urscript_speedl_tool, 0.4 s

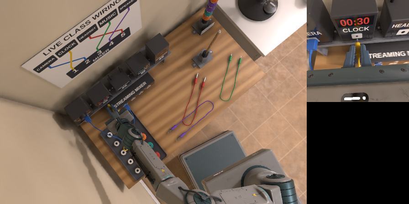R -191 1076 133, -50 60 62, 78 0 63, 11. Camera 1206, 0 99 15, 100 0 0

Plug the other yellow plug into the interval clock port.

speedl(in_tool([0.015, 0.001, 0.022, 0.00, 0.00, 0.00]), a=5)
rq_move(255)
